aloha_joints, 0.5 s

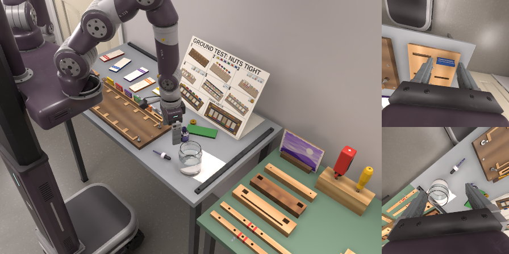R joints 51 38 4 134 5 3 -31, 239 -408 1004, 0 0 -100, 42 91 0, 94. L joints 52 30 62 89 -21 -1 -30, 224 395 880, 0 -1 -100, -1 100 -1, 59. Torso joints 854. Base. Camera -353 -1056 1828, 54 50 -68, 70 -72 2
[0.904, 0.519, 1.089, 1.552, -0.366, -0.011, -0.525, 0.63, 0.892, 0.664, 0.077, 2.339, 0.084, 0.061, -0.538, 1.00, 0.854, 0.000, 0.000, 0.000]

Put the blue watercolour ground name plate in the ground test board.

[0.902, 0.556, 1.171, 1.428, -0.355, -0.014, -0.532, 0.20, 0.892, 0.664, 0.077, 2.339, 0.082, 0.060, -0.536, 1.00, 0.854, 0.000, 0.000, 0.000]
